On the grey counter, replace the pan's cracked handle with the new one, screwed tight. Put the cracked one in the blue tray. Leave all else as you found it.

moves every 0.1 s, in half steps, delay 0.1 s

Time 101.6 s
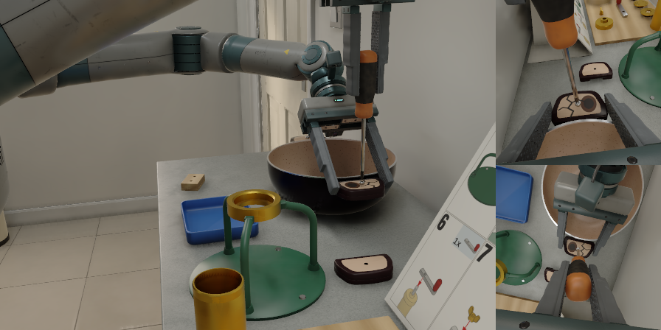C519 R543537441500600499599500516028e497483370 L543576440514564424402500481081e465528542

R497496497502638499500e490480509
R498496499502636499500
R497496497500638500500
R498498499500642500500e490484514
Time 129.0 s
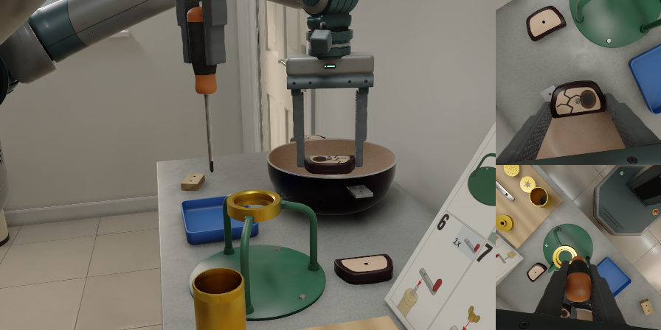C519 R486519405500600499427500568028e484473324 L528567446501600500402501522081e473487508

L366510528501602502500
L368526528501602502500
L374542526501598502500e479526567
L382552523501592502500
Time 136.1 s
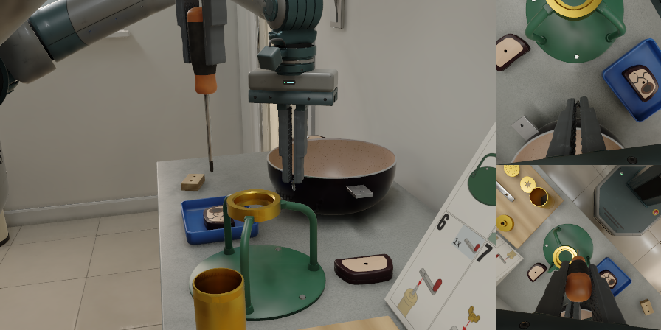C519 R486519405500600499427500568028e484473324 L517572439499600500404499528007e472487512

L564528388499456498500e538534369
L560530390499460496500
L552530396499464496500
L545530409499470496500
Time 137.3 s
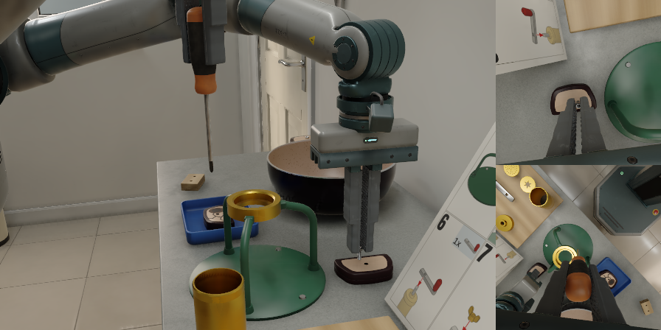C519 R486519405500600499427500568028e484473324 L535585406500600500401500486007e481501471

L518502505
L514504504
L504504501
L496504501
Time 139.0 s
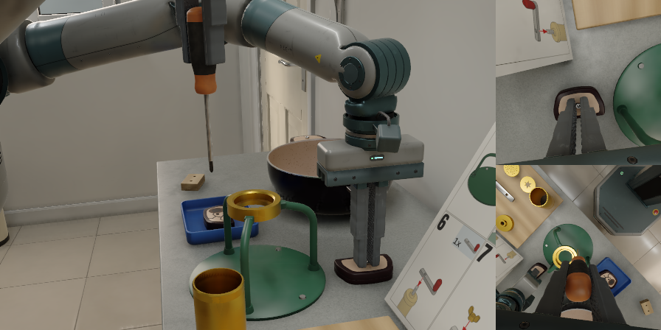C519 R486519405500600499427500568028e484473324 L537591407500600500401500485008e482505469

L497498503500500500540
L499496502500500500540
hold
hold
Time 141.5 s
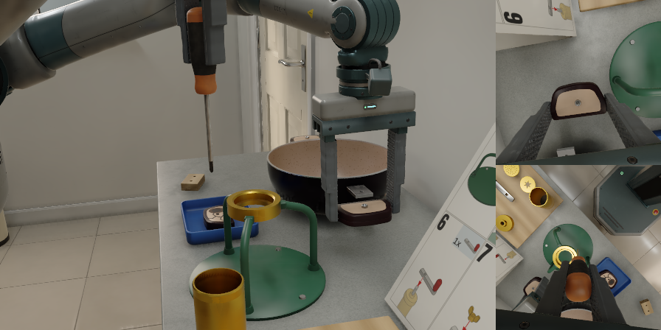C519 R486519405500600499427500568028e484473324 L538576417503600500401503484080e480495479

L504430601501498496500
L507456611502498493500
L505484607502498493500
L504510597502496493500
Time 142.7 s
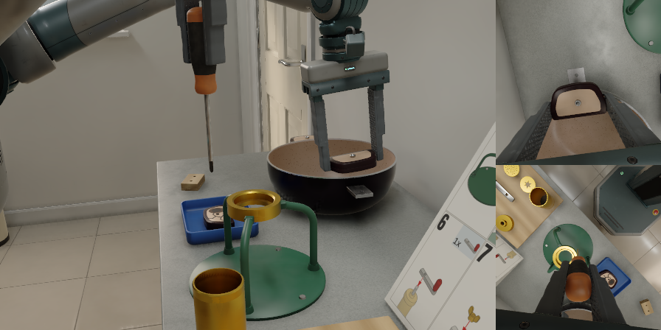C519 R486519405500600499427500568028e484473324 L541569450510599502402510482080e473487508

L500500485
L503504470
L504510457
L504516457502500499500
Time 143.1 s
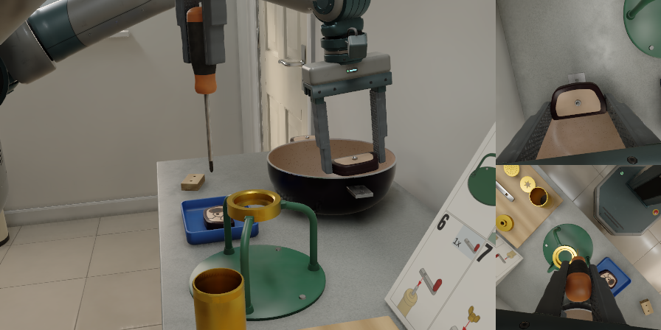C519 R486519405500600499427500568028e484473324 L541569448510599501402510482080e474487506

L503524470
L500530485
L499528496
L496520501
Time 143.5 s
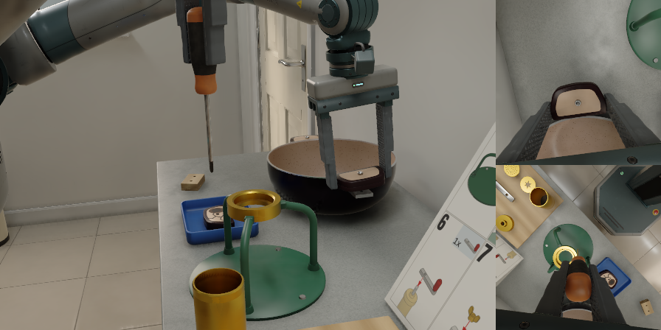C519 R486519405500600499427500568028e484473324 L542574442510599503402511482080e476490500

L497512503
L499506502
L501502502
L503500503
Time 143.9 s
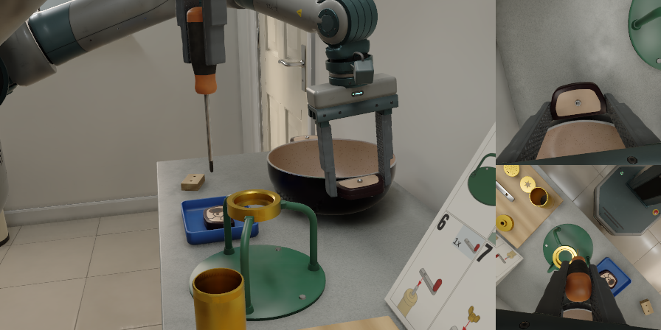C519 R486519405500600499427500568028e484473324 L542577442510599502402510482080e477492500

L501502504498500501500
L499504504499500504500
L499504504499498509500
L497504505497500511500
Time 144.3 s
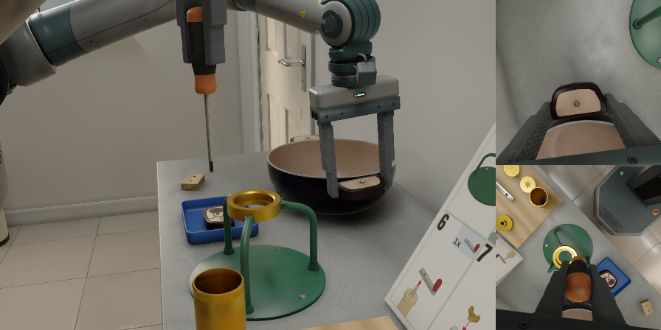C519 R486519405500600499427500568028e484473324 L543578443509600502402509482080e477493500

L497504503497500511500
L496502501497500511500
hold
hold
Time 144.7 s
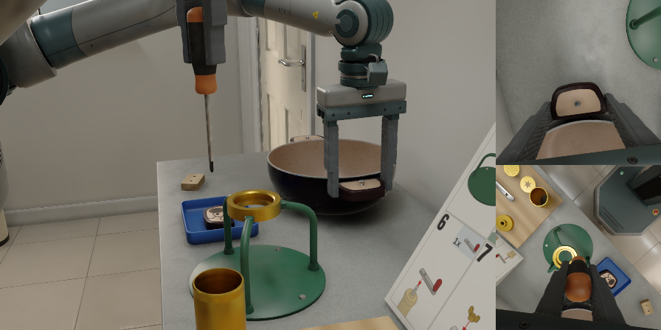C519 R486519405500600499427500568028e484473324 L543578443501600500402501481080e478496499

L496498501
hold
hold
L497498503500500500512
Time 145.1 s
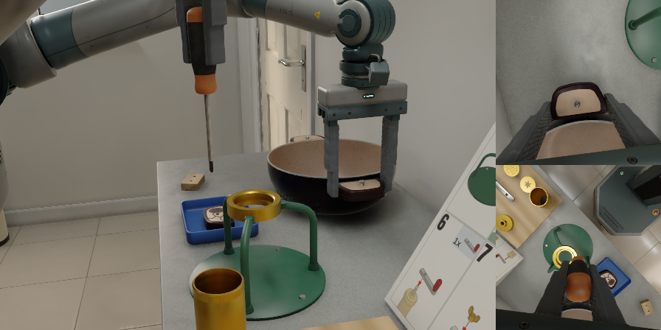C519 R486519405500600499427500568028e484473324 L543578443500600500402500481080e479497498

hold
hold
L498498501
R499498504 L498498501498500501500
R517500514 L496496501489500497500
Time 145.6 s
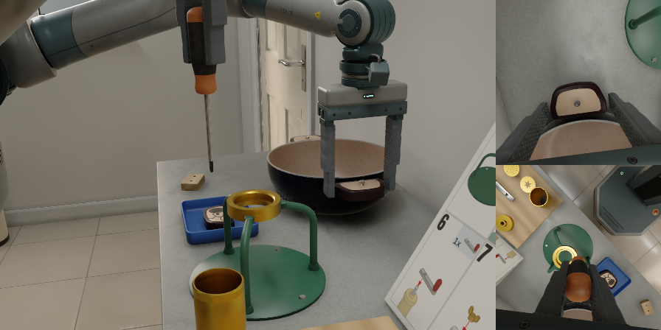C519 R486519405500600499427500568028e484473324 L543578443500600500402500481092e479497498

R537502526 L496494501477500494500e490506551
R561504544500502500500e524510543 L497492503465500494500
R578504558499504498500e526508557 L497492503458500492500
R593506564499506498500e529510568 L496492501455500491500
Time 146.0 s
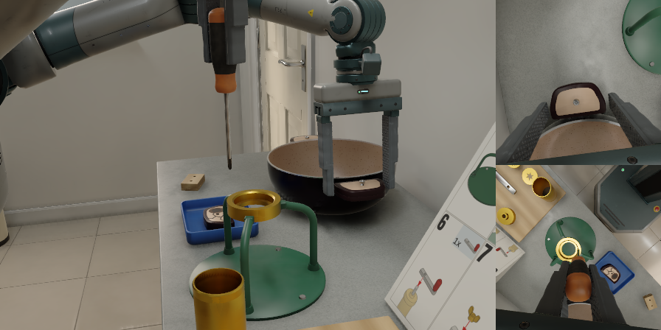C519 R492519409499600499427500568028e486474328 L542578443502599489402500481092e477497506

R600508566e531514574 L498492499453500491500
R601508565501504498500e528514579 L497492497453500491500
R601508565501504498500 L499494498453500491500
R601508565501506498500 L499494496453500491500
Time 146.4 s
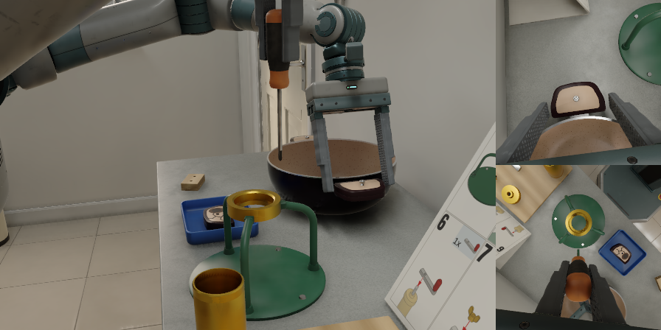C519 R512521421499600499429500571028e491476341 L542577442508591459402500481092e473504523

R601506565 L498494494453500491500
R600506566501504496500e516516602 L498494492456500493500
R596508563499504496500e507512605 L499494490458500492500
R585510553499504496500 L499494490465500494500
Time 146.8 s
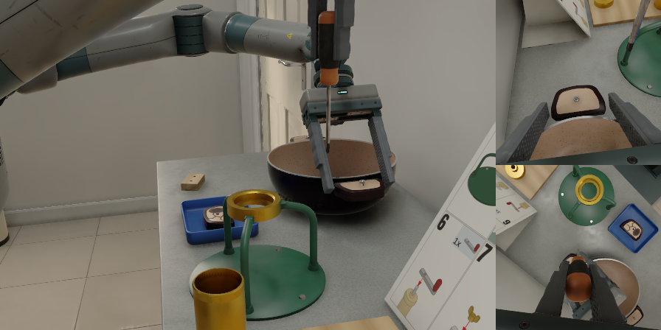C519 R530523433499600500431499572028e495479357 L543576442512576436402500481092e468517537

R570514544 L500496492473500494500
R547522530501502498500 L500496494484500496500
R526528515501502498500
R509520503
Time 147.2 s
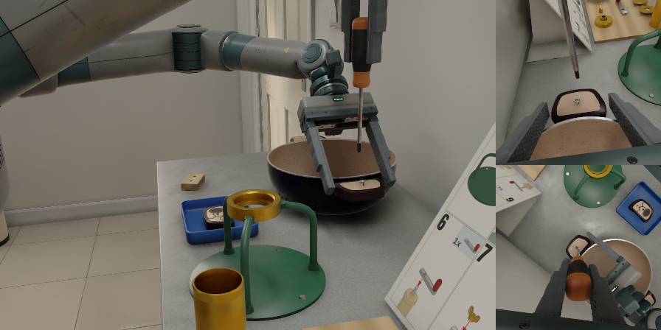C519 R542526441499600499432500574028e496482372 L543576441514565425402500482092e465527542

L497498497
R499500498
hold
hold
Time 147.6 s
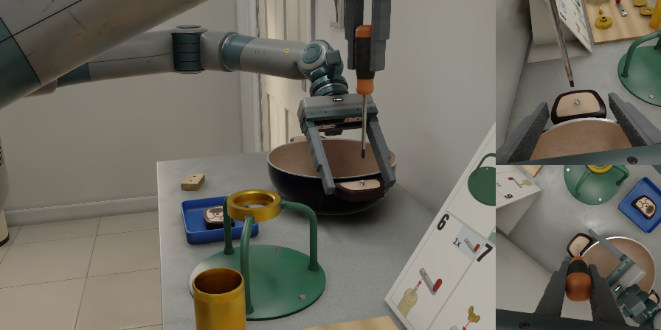C519 R543528441500600499433500574028e497484373 L543576440514564425402500481092e465527542

hold
hold
R496496495 L499498496
L498498494
hold
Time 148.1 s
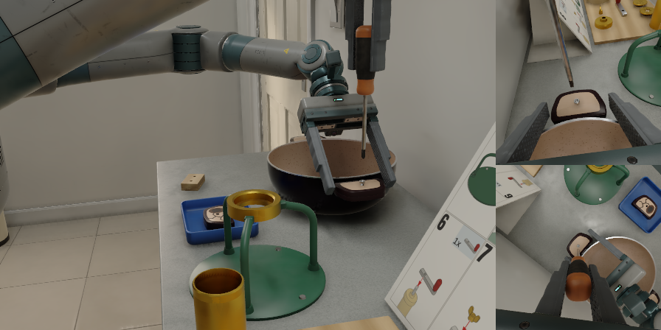C519 R543528441500600499433500574028e497484373 L543576440514564425402500481092e465527542

R497498497
hold
hold
R497510497500498500500 L498496499500500500483
R497522497500496500500 L499498498
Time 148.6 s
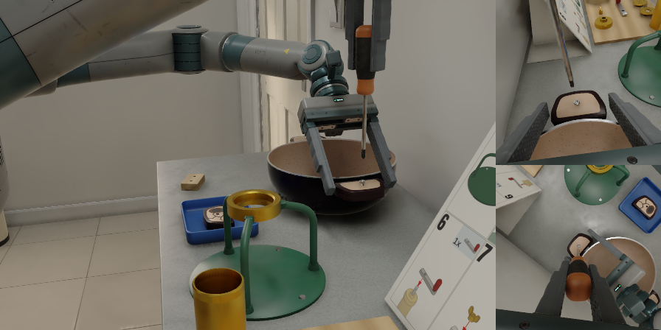C519 R543528441500600499433500574028e497484373 L543576440514564425402500481092e465527542

R498530499
R498530499 L499498498
R498526499
R497518497 L499498498499500498494
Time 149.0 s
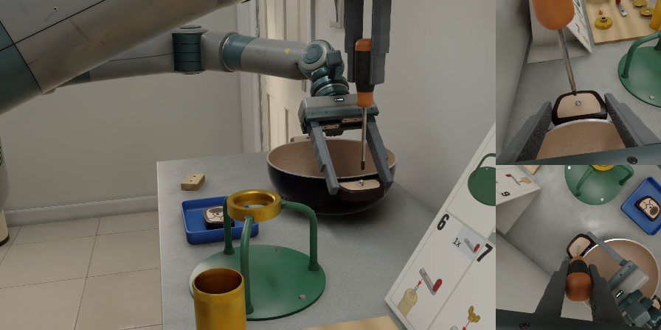C519 R543534441500600499431500573028e498486371 L543576440514564425402500482081e465527542

R497510497e502504501
hold
L498498499500498500500
hold
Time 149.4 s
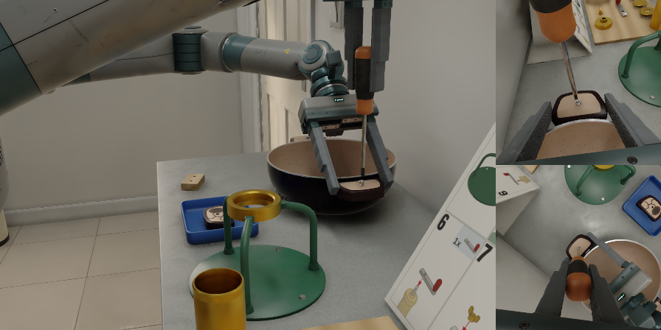C519 R543536441500600499431500573028e499487370 L543576440514564425402500482081e465527542

hold
R498504501
R496508501
R496514501500498500500
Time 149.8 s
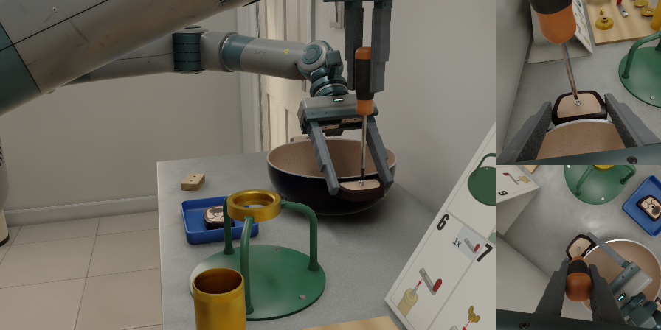C519 R543536441500600499431500573028e499487370 L543576440515564425402500481081e465527542

R498512499500506500500
R497508497500546500500
R498504499501590498500e496492501
R498502499501622498500
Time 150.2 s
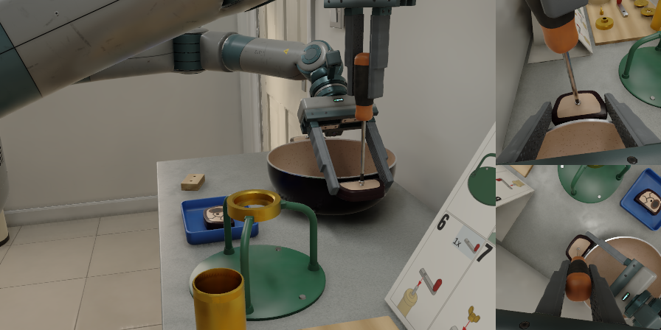C519 R543538441500600499443500582028e499488370 L543576440515564425402500481081e465527542

R498502499499632498500
R499502498500634500500e494488506
R499502498500634500500
R498502499499636498500
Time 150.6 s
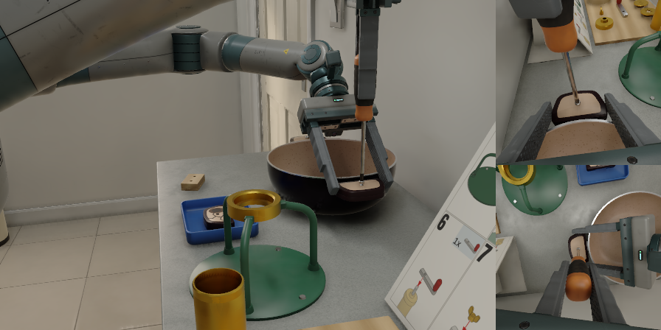C519 R543538441500600499520501598028e498485370 L543576440515564425402500481081e465527542

R496502499499636498500e494486506
R498502499499634498500
R498502499499634498500e490482507
R498502499500634500500
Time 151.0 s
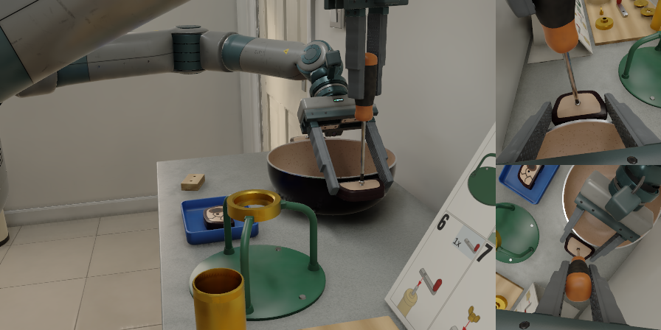C519 R543538441500600499586500551028e497482370 L543576440515564425402500481081e465527542

R498502499501636498500e490480509
R498502499502636499500
R496502499500636500500e487480512
R498502499500634500500
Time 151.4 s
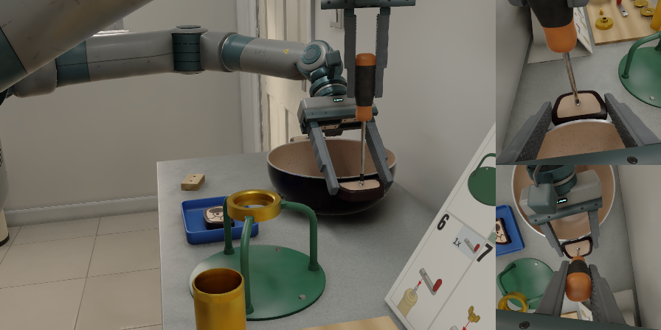C519 R543538441500600500595500470028e495478370 L543576440515564425402500481081e465527542

R496502499500634500500e488480514
R496502499499634498500
R496502501499634498500e487480519
R498502501500636500500
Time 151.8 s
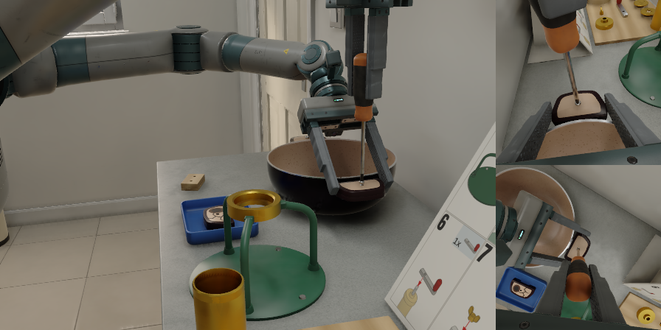C519 R542538441500600499542499409028e492473372 L543576440515564425402500481081e465527542

R498502501502636499500e486480521
R498502499502636499500
R498502501501634498500e482478524
R498502501499634498500
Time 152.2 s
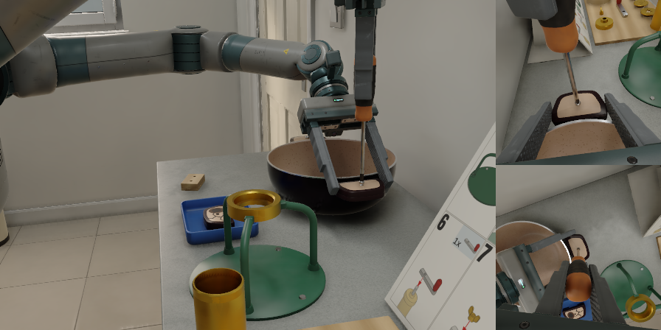C519 R543538441500600499470499405028e489469374 L543576440515564425402500481081e465527542

R498502501500634500500e482480529
R498502501500634500500
R498502499501626498500
R498502499501588498500e487490521
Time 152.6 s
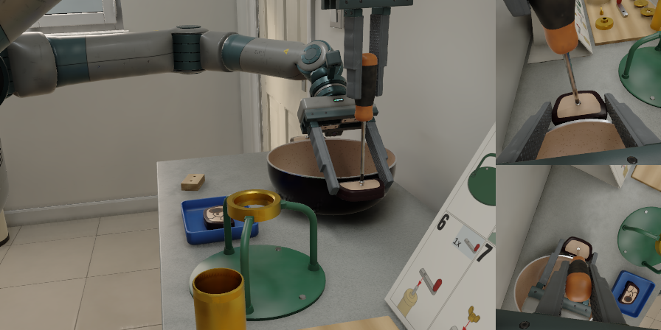C519 R543539441500600499406499467028e485464378 L543576440515564425402500481081e465527542

hold
R498500501500514500500
hold
hold
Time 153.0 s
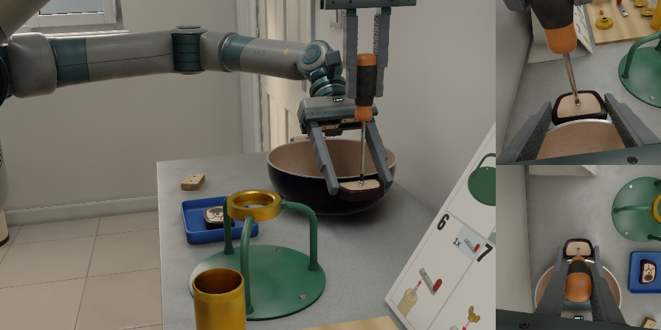C519 R543539441500600499400500496028e483462380 L543576440515564425402500481081e465527542

R498494499502472499500e522522483
R496488499502440499500e534538469
R497486497502402501500
R498490494502378501500
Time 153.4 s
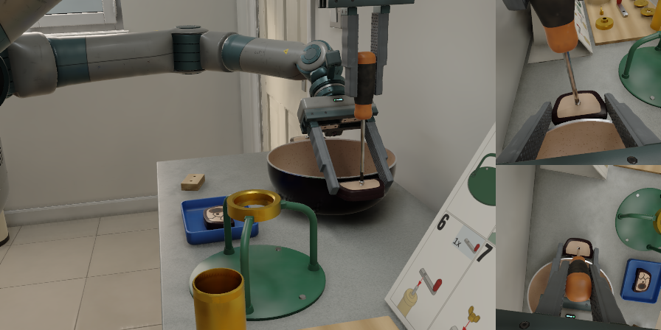C519 R542538441500600499403500474028e485464378 L543576440515564425402500481081e465527542

R498496494501362502500e529538485
R498498499500358500500 L498498499
R496498499498356501500
R496498499498356501500e518534499
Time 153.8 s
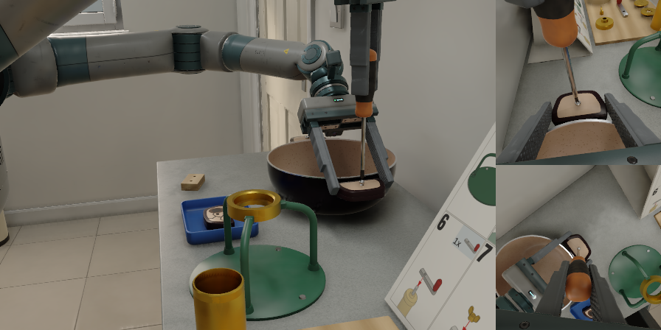C519 R543537441500600500455500411028e490470373 L543576440515564425402500481081e465527542

R497498497500356500500
R499498496500358500500e516530499
R497498497500364500500e513522502
R497498497498372501500
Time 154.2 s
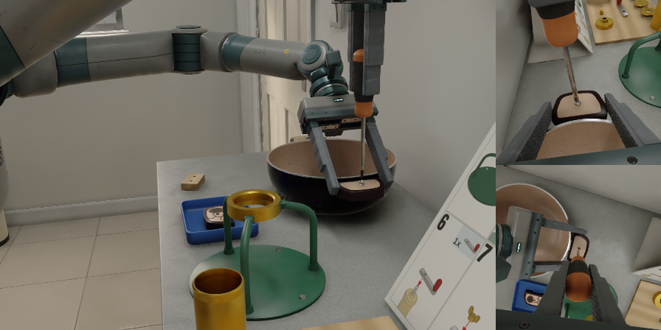C519 R543537441500600500541500409028e493475371 L543576440515564425402500481081e465527542

R498496499498374501500e510520505
R499498498500370500500
R499498498500366500500e514526504
R499500498501362502500
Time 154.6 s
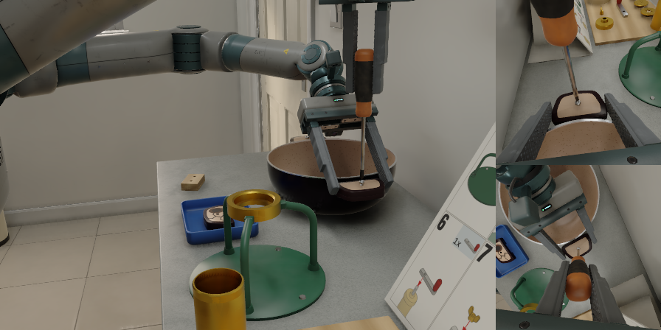C519 R543537441500600499594500465028e495478370 L543576440515564425402500481081e465527542

R498498499498362501500e511526507
R498498499500362500500
R498496499500362500500e508520506
R498498499500362500500
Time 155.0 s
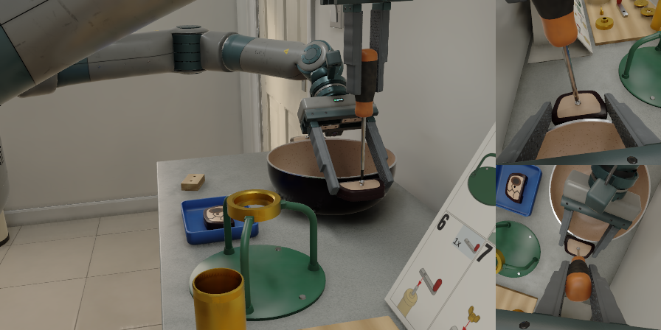C519 R543537441500600499588500548028e497482370 L543576440515564425402500481081e465527542

R498498499500362500500e509520508
R498498499500362500500
R498498499500374500500e509518508
R498500499500414500500
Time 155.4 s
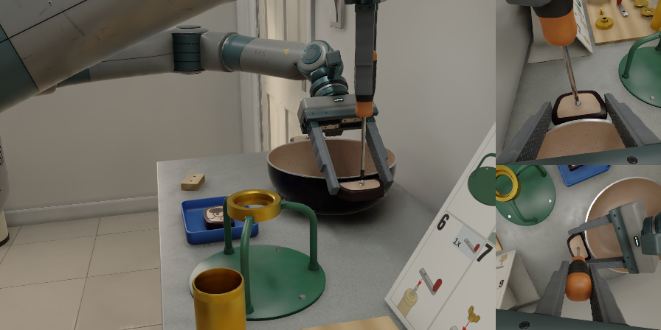C519 R543537441500600500522500598028e498486370 L543576440515564425402500481081e465527542

R498498499
hold
R498498499500498500500
R498498499
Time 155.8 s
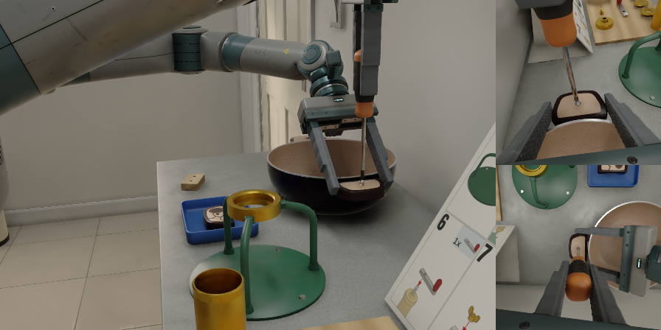C519 R543537441500600499494501600028e499487370 L543576440515564425402500481081e465527542

hold
R498498499500492500500
R496504499500458500500
R496510499500434500500
R495510497500456500500
